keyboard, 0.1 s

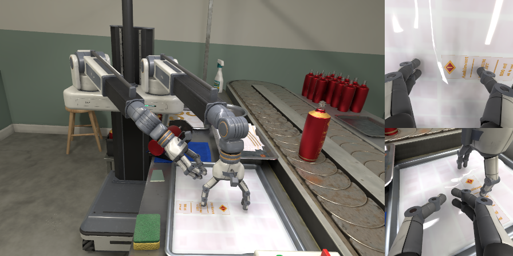R 61 458 722, 77 58 -24, -30 -1 -96, 9, tips 0 -14 146, 12 13 147, -12 13 147. L 133 503 622, 1 100 -7, -100 1 -3, 110, tips 0 64 145, 12 -62 147, -12 -63 147. Camera 529, 3 38 92, 100 -7 0

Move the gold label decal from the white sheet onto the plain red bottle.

L> f2
